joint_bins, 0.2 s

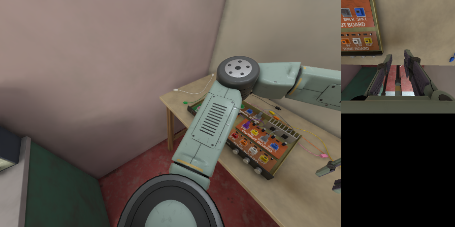R joints 24 109 82 98 65 97 -70, 334 -466 157, -6 8 -100, -82 -58 0, 30. Torso joints 619. Base. Camera 235 0 546, 67 0 -75, 0 -100 0

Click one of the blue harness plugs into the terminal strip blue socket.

160 124 136 101 112 136 120 64 128 128 128 128
